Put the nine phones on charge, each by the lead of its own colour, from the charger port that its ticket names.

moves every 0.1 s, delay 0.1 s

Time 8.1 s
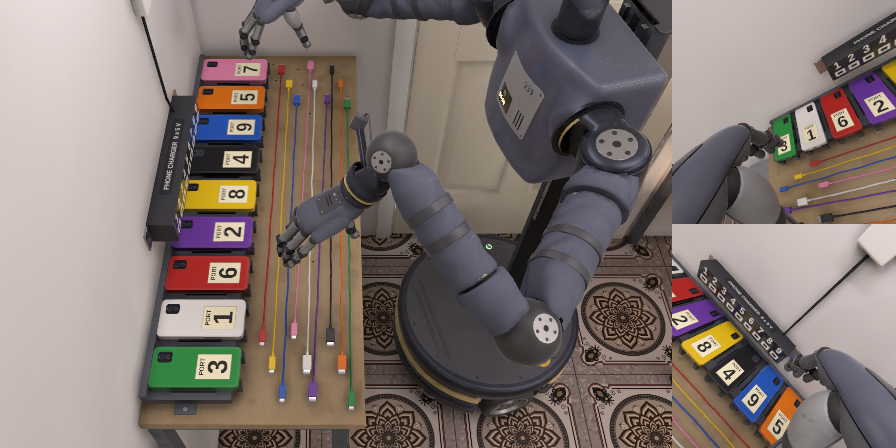C556 R472720503500600500403500475096t515488623i521606624m504606625r487607622l472604602e514730560 L495726391500600500597500526096t515512623i521394624m504394625r487393622l472396602e569712344

hold
Lm500502500
Li498500500m500519499r500511501l500502501
Li496500500m500544485r500542494l502524507
Li495500500m501554462r502563467l506554496
Lm502539457r503549448l507560468
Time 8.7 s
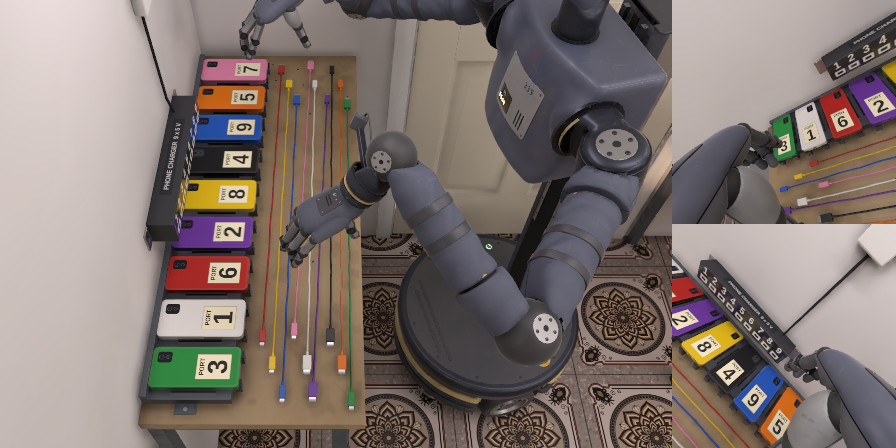C556 R472720503500600500403500475096t515488623i521606624m504606625r487607622l472604602e514730560 L495726391500600500597500526085t515512623i518395624m504429616r487425619l473412608e569712344

Li498500500m502516470l505537455
Lm501504488l501510466
Lm500501494l500500486
Lm500500496r500500498l500498495
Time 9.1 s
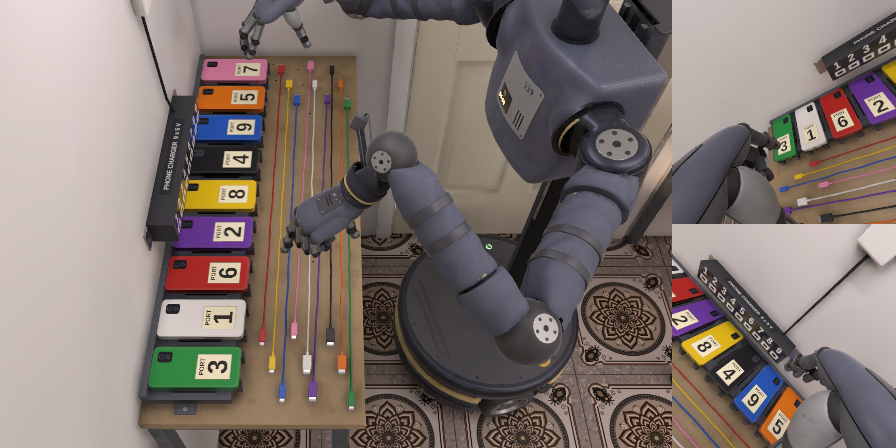C556 R472720503500600500403500475096t515488623i521606624m504606625r487607622l472604602e514730560 L495726391500600500597500526072t515512623i515395624m506456578r490460571l479462564e569712344

Rm500498500 Lm500500497r500499496l500499497
Ri498500500m500481499r500489501l500498501
Ri496500500m500456485r500458494l502476507 Lr500500498
Ri495500500m502446462r502437467l506446496 Lr500500499
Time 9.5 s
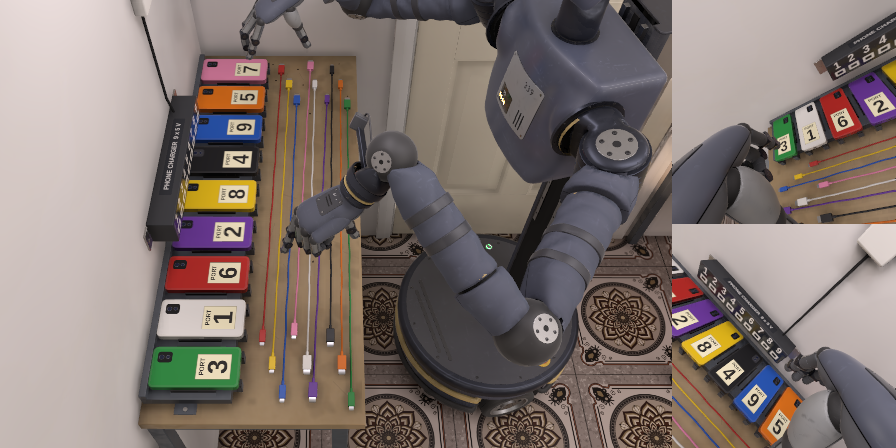C556 R472720503500600500403500475096t515488623i520606624m504593625r487598623l472602604e514730560 L495726391500600500597500526072t515512623i515394624m506456575r490460567l478461560e569712344

Rm502461457r503451448l507440468
Ri498500500m502484470r502479458l505463455
Rl501490466
Rm500499494
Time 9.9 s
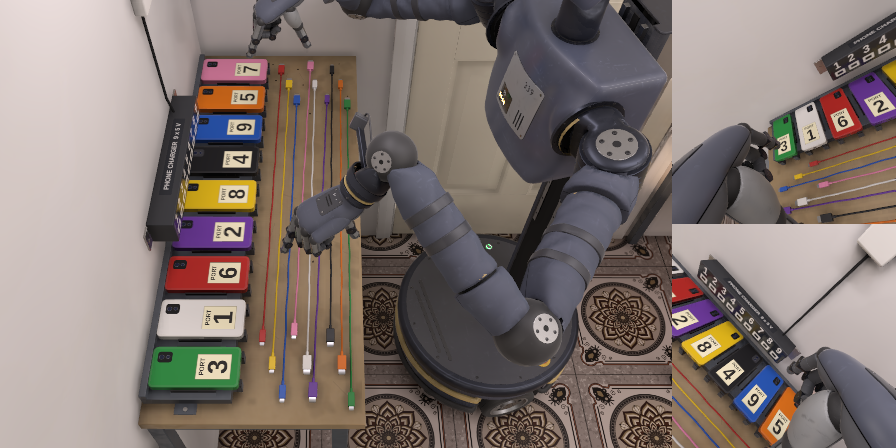C556 R472720503500600500403500475072t515488623i516605624m506544579r490540572l479537570e514730560 L495726391500600500597500526072t515512623i515394624m506456575r490460566l478461560e569712344

Rm500500496r500500498l500502495
R500498500m500500497r500500498l500501497 L500498500
R500493500r500500498l501500498e500493500 L500493500e500493500
R500486500r500500498e500486500 L500486500e500486500
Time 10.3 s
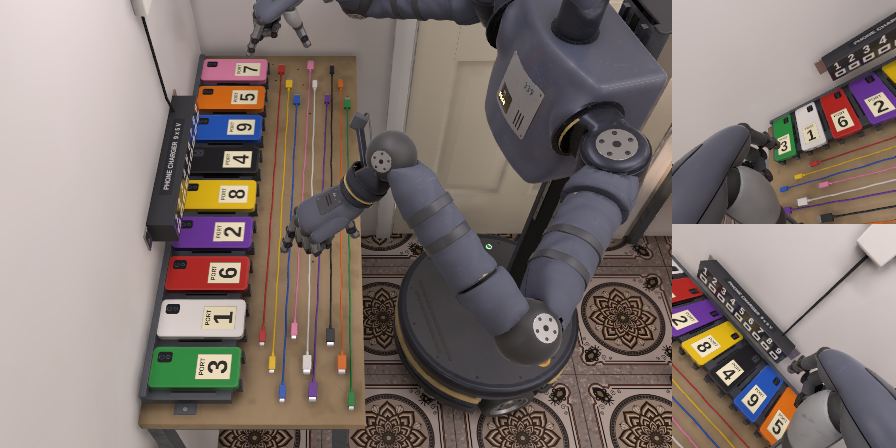C556 R472719503500600500403500475072t515488623i515606624m506544575r490540569l478539561e514730559 L495725391500600500597500526072t515512623i515394624m506456575r490460566l478461560e569712344

R501480500r500500498e500481500 L501480500e500481500
R501476500e499478499 L501476500e499478500
R500474500r500501499e498476499 L500474500e499477501
R500478500e499478499 L500478500e499479500
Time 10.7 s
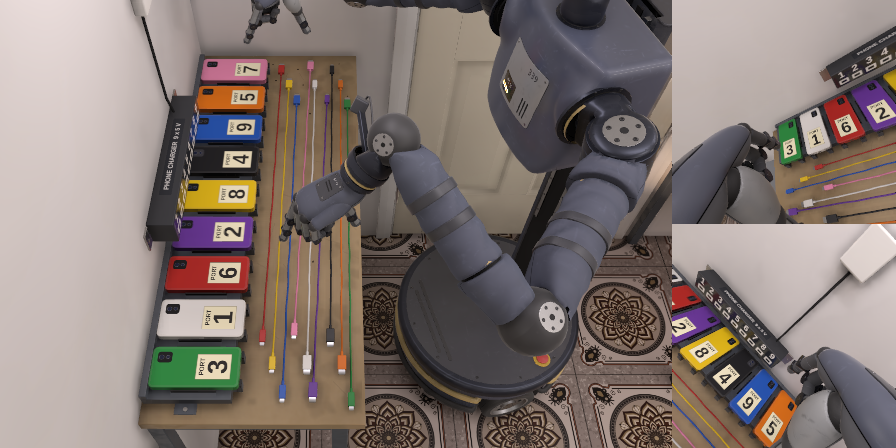C556 R472709503500600500403500475072t515488623i515606624m506544574r490539567l479539560e514722559 L495715391500600500597500526072t515512623i515394624m506456575r490460566l478461560e568704344

R500481500e500481500 L500480500e500480500
R500482500e501482500 L500482500e500481500
R500479500e500480500 L500480500e500480500
R501479500e500479500 L500479500e500480500
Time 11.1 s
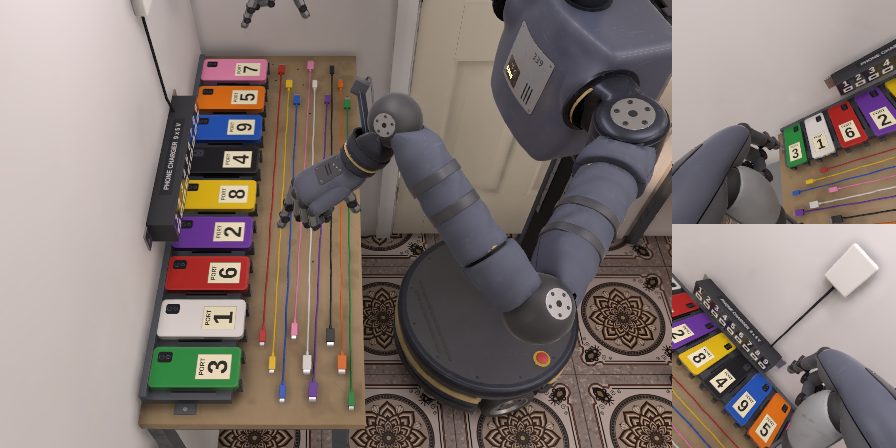C556 R472700503500600500403500475072t515488623i515606624m506544574r490540567l479539560e514713559 L495707391500600500597500526072t515512623i515394624m506456575r490460566l478461560e568695344

R501479500e500479500 L500479500e500479500
R500480500e500479501 L500480500e500479500
R500482500e501482501 L501482500e500481500
R500481500e501481500 L501481500e500481500
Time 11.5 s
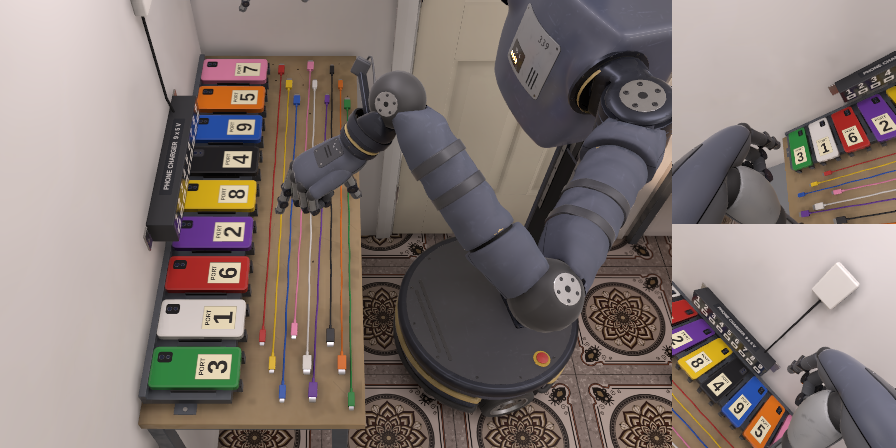C556 R472691503500600500403500475072t515488623i515606624m506544574r490540567l479539560e514704559 L495697391500600500597500526072t515512623i515394624m506456575r490460566l478461560e568686344

R500481500e501481501 L500481500e501480500
R500486500e503484502 L500486500e502482499
R500493500e502491502 L500493500
hold
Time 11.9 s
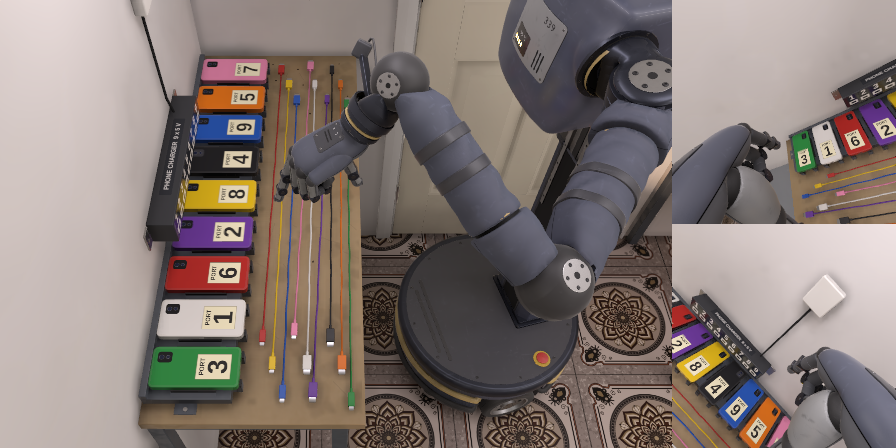C556 R472684503500600500403500475072t515488623i515606624m506544574r490540567l479539560e514696559 L495690391500600500597500526072t515512623i515394624m506456575r490460566l478461560e568677344

hold
hold
hold
R502500500t500501500i500499500 L501500500t500499500i500501500
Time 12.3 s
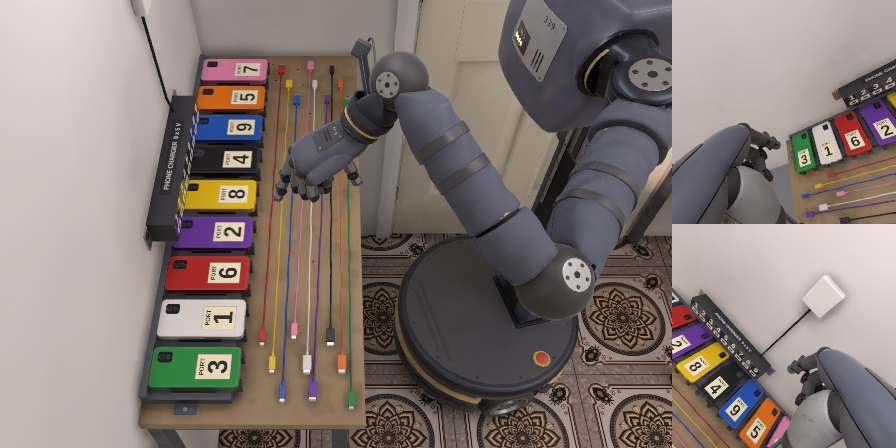C556 R472684503500600500403500475072t515488623i515606624m506544574r490540567l479539560e514695560 L495691391500600500597500526072t515512623i515394624m506456575r490460566l478461560e569677344

R504505497t500509502i500492502e503500506 L504505500t500491502i500509502
R506512493t500512501i500488501e505498511 L506511499t500488501i500512501
R510523488t500513499i500485496e508495516 L510520498t500487499i500515496
R515531483t500511495i500488493e510495519 L514528498t500489495i500512492
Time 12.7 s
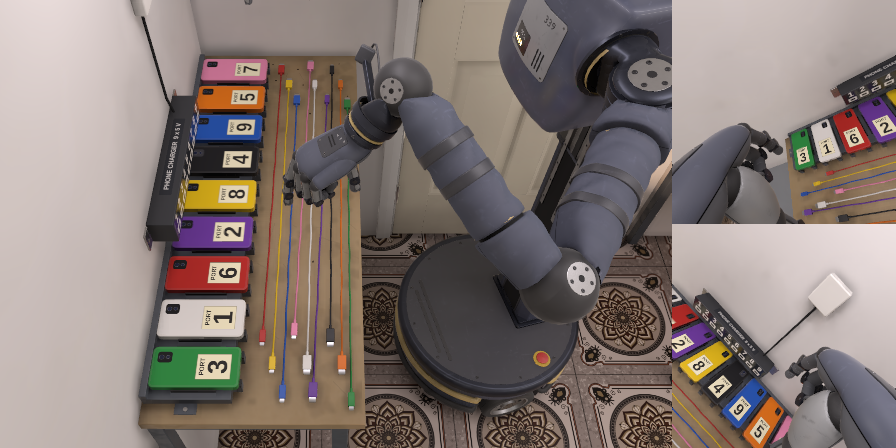C556 R474688501500600500403500475056t515498625i515594625m506544574r490540567l479539560e515695562 L496694391500600500597500526056t515502625i515406625m506456575r490460566l478461560e570678343

R500500500500500500500t500511489i501487483 L500500500t500489489i501513483
Rt501512484i501489486 Lt501488485i501511487
Rt501511487i501490491 Lt501489487i501510492
Rt501512493i501490498 L500501501t501488492i501510498
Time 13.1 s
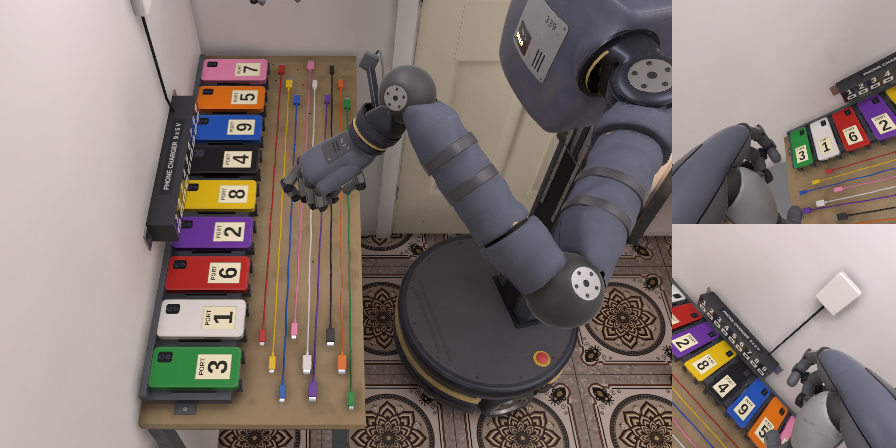C556 R475690499500600500403500474031t516514611i516577608m506544574r490540567l479539560e516695563 L497696391500600500597500526031t516486611i516424609m506456575r490460566l478461560e572679342

Rt501510498 Lt500492497i500505499
Rt501509499 Lt500494500i500505500
R501499501t500501500i500499500 Lt500499500i500501499
Rt499504498i501491497m500500498r500500498l500501498 Lt500495498i501509497m500500498r500500498l501500498
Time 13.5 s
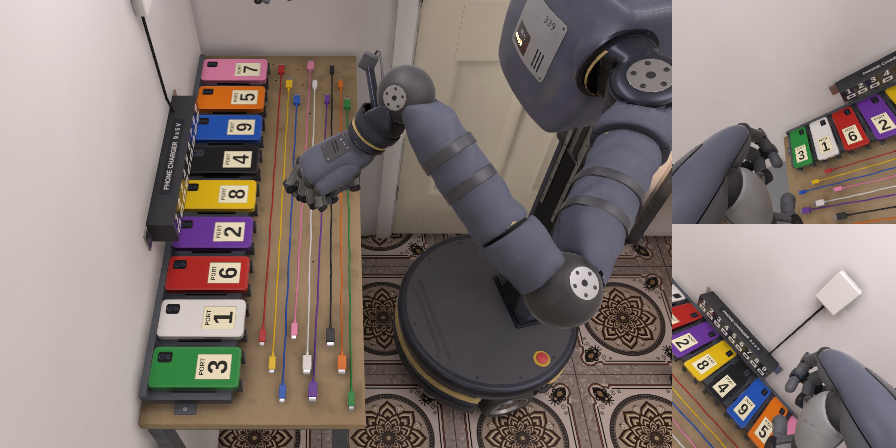C556 R474690500500600500403500474015t517526606i517568607m506544574r490540567l479539560e516695563 L497696391500600500597500526017t517476607i517432608m506456574r490460566l478461560e572680343

Rt500499500i500497500m501500500r500500499l500501500 Lt500499500i500503500m500500499r499500500l501500500
Rt500502500i500500501m500500501 Lt501497500m500500501
Rt501510497i501492497m500500499r500500499l500500499 Lt501493498i501506498m501500500r500500499l500500499 B500500501
Rt500503499i500497499m499500500r500500501l500499500 Lt501498500i500499500m500500501r501500500l500499500 B500500506
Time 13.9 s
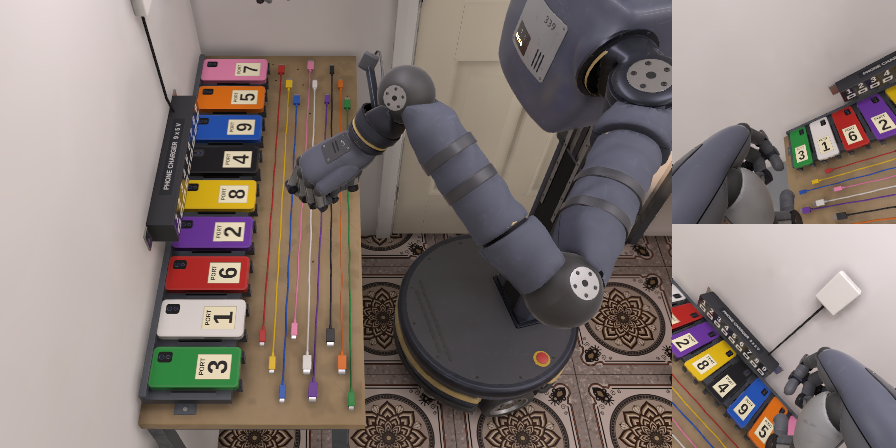C556 R475690500500600500403500474012t517528606i518565607m506544574r490540566l479540560e516695563 L497696391500600500597500526012t517473606i518435607m506457574r490460566l479461560e572680342

Rt500498501i499503501r500500501 Li500498501l500500501 B500500516
Rt500495502m500500501 Li499496502r500500501l500500501 B500500527
R500500497i499504501 L501500498 B501500537
L501500497 B501500546
